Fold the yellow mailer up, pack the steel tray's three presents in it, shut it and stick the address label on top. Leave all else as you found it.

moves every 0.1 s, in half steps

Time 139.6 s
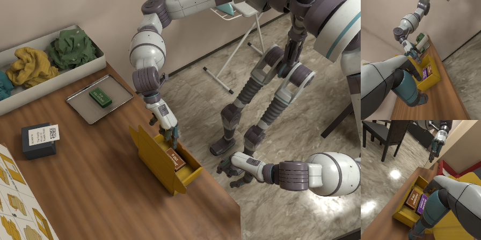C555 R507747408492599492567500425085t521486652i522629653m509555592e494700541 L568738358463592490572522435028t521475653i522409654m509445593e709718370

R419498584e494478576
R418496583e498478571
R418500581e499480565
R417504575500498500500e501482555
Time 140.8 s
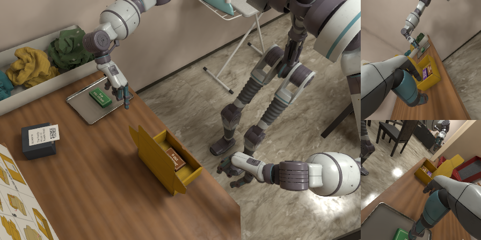C555 R456750453490599489570499428085t521486652i522629653m509555592e494690572 L568737358463592490572522435028t521475653i522409654m509445593e709718370

R418510566e500492510
R418510566500498502500e499492504
R429528559500498502500
R446556543500498502500
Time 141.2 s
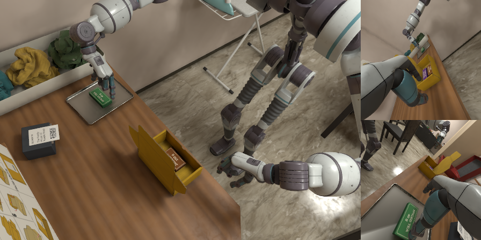C555 R437754469489599487571499429085t521486652i522629653m509555592e494689573 L568738358463592490572522435028t521475653i522409654m509445593e709718369

R470558525
R489532510
R498506500501500504500
hold
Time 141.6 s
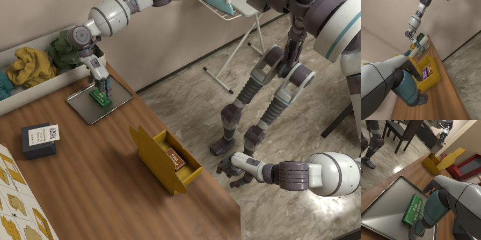C555 R433762472488598487571499430085t521486652i522629653m509555592e495692572 L568738358463592490572522435028t521475653i522409654m509445593e709718369

hold
hold
R497524494500498500500
R494546491500494500500
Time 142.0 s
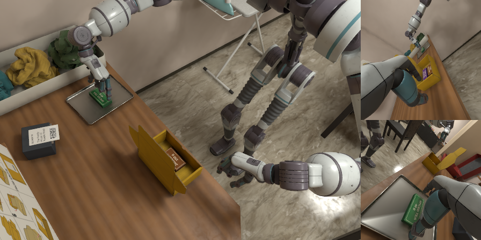C555 R433763472488598487572500430085t521486652i522629653m509555592e495692571 L568737358463592490572522435028t521475653i522409654m509445593e709718369

R496552490
R497538494
R500520500
hold
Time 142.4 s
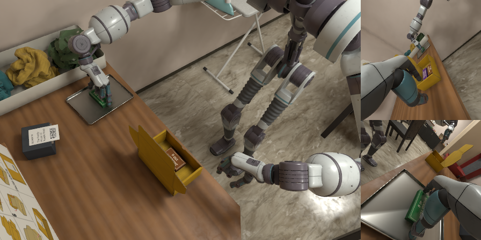C555 R432772471488598487573500432085t521486652i522629653m509555592e495696566 L568738358463593490572522435028t521475653i522409654m509445593e709718369

hold
R500500500
R500502500t500506501i500492502
Rt500510501i500488502
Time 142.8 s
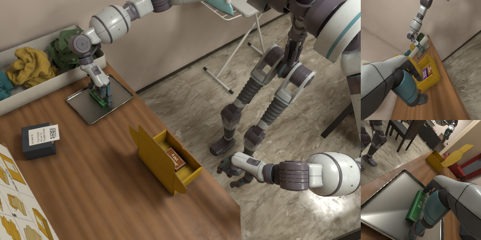C555 R432772471488598487573500432083t521488652i522627653m509555592e495696567 L568738358463592490572522435028t521475653i522409654m509445593e709718369

hold
Ri499500500
Rt500505501i500496501
Rt500509502i500490502m500500497
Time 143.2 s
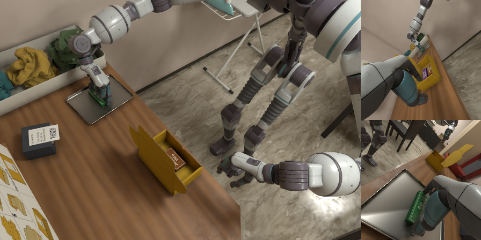C555 R432772471488598487573500432074t521494653i521622654m509555592e495696567 L568738358463592490572522435028t521475653i522409654m509445593e709718369

Rt500511502i501486502m500499496
Rm500500496
R500496500t500513502i500487502m500500496
R500476500m500500496
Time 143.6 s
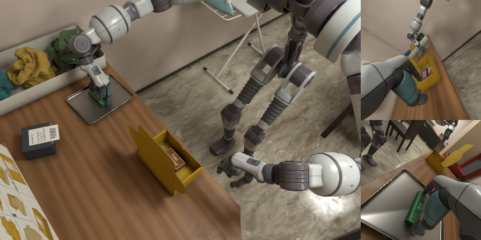C555 R432771471488598487573500432072t521495653i522619655m509555587e495696567 L568738358463592490572522435028t521475653i522409654m509445593e709718369

R500450500m500500496e494474511
R505422495e491464518
R514406489m500500496e491464522
R542422471500502498500e495476521
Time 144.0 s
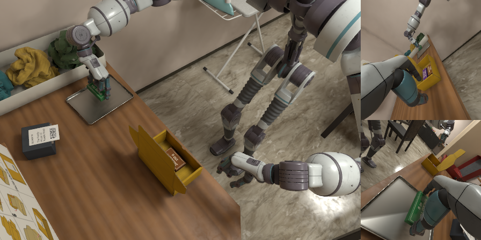C555 R433757470488598487573500432072t521495653i521619655m509555583e494690571 L568738358463593490572522435028t521475653i522409654m509445593e709718370

R566448448500504498500m500500496e501488516
R583474436e503502508
R586488431500504500500m500501498e502508500
R588496431e501510496
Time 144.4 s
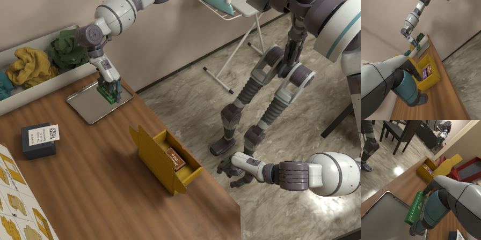C555 R449749457487598488571501430072t521495653i521619655m509555579e494689573 L568738358463593490572522435028t521475653i522409654m509445593e709718370

R590496432498504498500e500512490
R590496432e501514484
R588492431498504498500e500512478
R588494431
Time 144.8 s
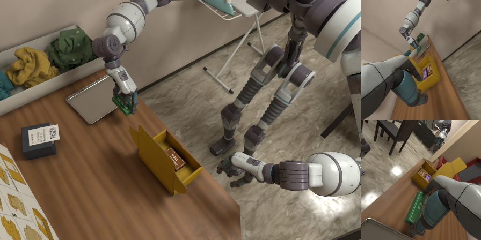C555 R469748443487598488569500428072t521495653i521619655m509555578e494691569 L568737358463592490572522435028t521475653i522409654m509445593e709718370

R588496433500504498500
R588496431500504500500
R585496427498504500500e496516454
R580498422e496516442
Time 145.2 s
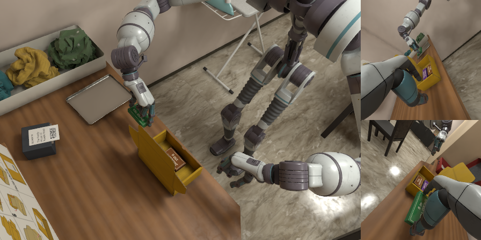C555 R487747428487598489567500426072t521495653i521619655m509556578e494695561 L568738358463593490572522435028t521475653i522409654m509445593e709718370

R571500415e498520429
R566502410e501522421
R564504410e502522416
R564502408e506518414
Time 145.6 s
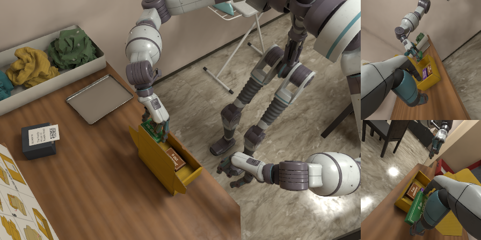C555 R502747409487598488567500425072t521495653i521619655m509556578e494699544 L568738358463593490572522435028t521475653i522409654m509445593e709718369

R566502408e510516411
R566504408e513514411
R563504415
R539500443
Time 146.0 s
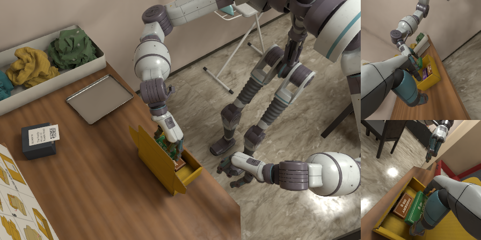C555 R516748389487599488567500425072t521495653i521619655m509556578e496702525 L568738358463593490572522435028t521475653i522409654m509445593e709718370

hold
hold
Rt499512502i502488502
hold
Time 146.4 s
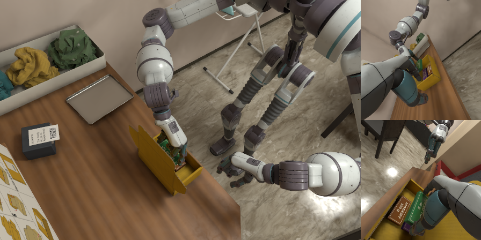C555 R517748387487598488567500425072t521495653i521619655m509556578e497703522 L568737358463592490572522435028t521475653i522409654m509445593e709718370

hold
R500528500
R500554502
R500564502
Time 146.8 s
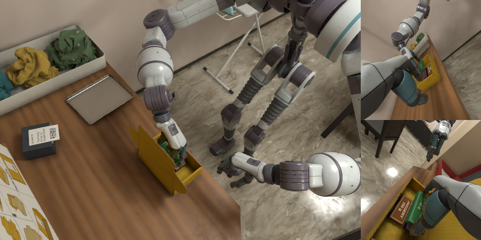C555 R518752387487598488567500425072t520495653i523619655m509556578e498705523 L568738358463592490572522435028t521475653i522409654m509445593e709718370

R498552500
R500542502
R500530500
R500522500t501512501i499488501
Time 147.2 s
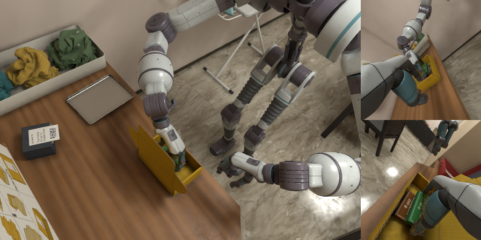C555 R517763387487598488567499425072t520495653i523619655m509556578e500709523 L568738358463592490572522435028t521475653i522409654m509445593e709718370

R500522500
hold
R500502500
hold
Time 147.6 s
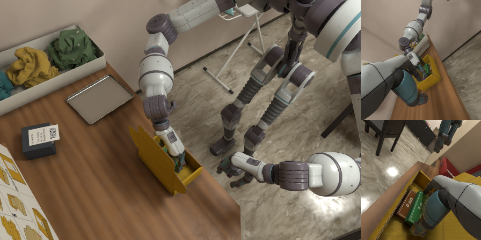C555 R517766387487598488567499425072t521495653i521619654m509556578e501711523 L568738358463592490572522435028t521475653i522409654m509445593e709718370

hold
R500500500
Rt501509502i500491502
Rt500503501i500497501
Rt500499500i501500500
Ri500501500
hold
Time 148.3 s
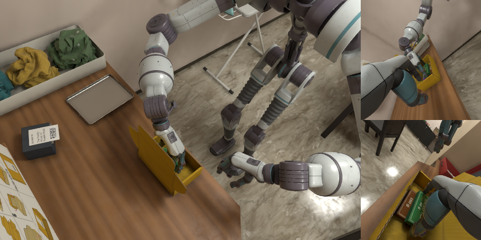C555 R518766387487598488567499425076t521493653i521621654m509556578e501711523 L568738358463592490572522435028t521475653i522409654m509445593e709718370

Rt500499500
Rt500498500i500502500
Rt500495500i500504500m500499504
Rt500497500i500505499m500500507
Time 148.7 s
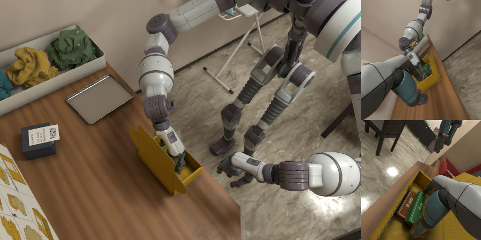C555 R518766387487598488567499425081t521489652i521625654m509555581e501711523 L568738358463592490572522435028t521475653i522409654m509445593e709718370

Rt500499501i500502500m500500507
Rm500500508
Rt501502501m500500507
Rm500500505
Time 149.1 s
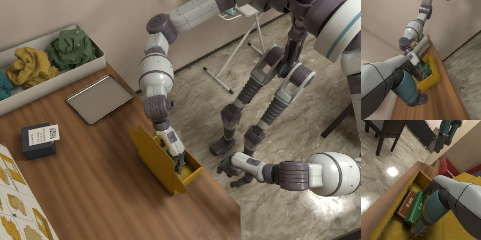C555 R518766387487598488567499425080t521489653i521625654m509555591e501711523 L568738358463592490572522435028t521475653i522409654m509445593e709718370

Rm500500503
R500498500
R500478500
R500450500e484474499
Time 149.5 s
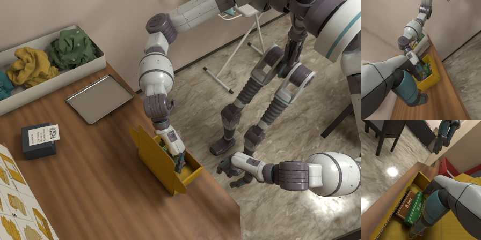C555 R518764387487598488567499425079t522490653i521624654m509555593e501710523 L568738358463592490572522435028t521475653i522409654m509445593e709718370

R502420498
R506408497
R504436497
hold
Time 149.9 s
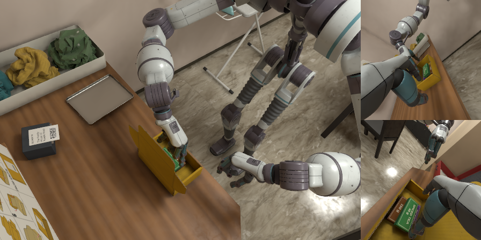C555 R518748387487598488567500425079t522490653i521624654m509555593e497703522 L568737358463592490572522435028t521475653i522409654m509445593e709718370

hold
hold
R481480530499490504500t500502500i500498500 L487484496491514497500t500497500i500501500
R463462559495482509500t500506500i500495500 L475472494483528497500t500494500i501504500
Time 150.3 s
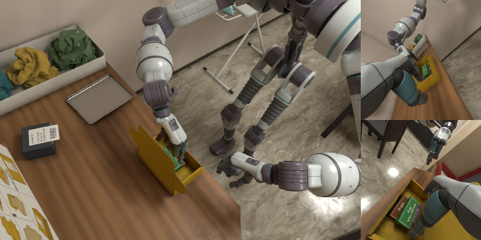C555 R516745390485598486570501429075t522492653i521620655m509555593e496703524 L566736357463592489568519429026t522474653i522409654m509445593e708718368

R449452571492478512500t500509500i500493500 L466464493481534495500t500495500
R449458573491478510500t500510500i500494499 L467468497481534493500i500504501
R451456571493478509500t499510500i500496498e481466570 L468466493481532493500t500495499i500504500m500500499
R455454570494476511500t500510500i500495499 L468468493481532493500t499500500i500501500m500500501
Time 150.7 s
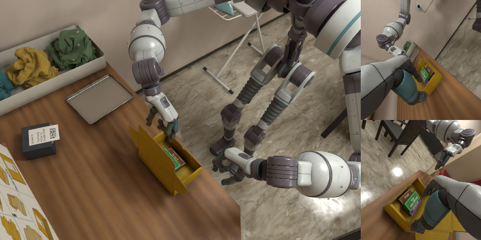C555 R505736405481595477581502441059t521504653i521612655m509555593e492696539 L559729356463592485549505413018t522468653i523415655m509445592e693714361

R453452571494476511500t500511500i500493500 L466470489481532493500t500501500m500500501
R451454571494478511500t500511500i500491500 L462472490481534493500t500502500
R450456565496476511500t500510500i500490500 L458476489481534493500
R450458553496472513500t500510500i500490500 L453478487481532493500i500501500
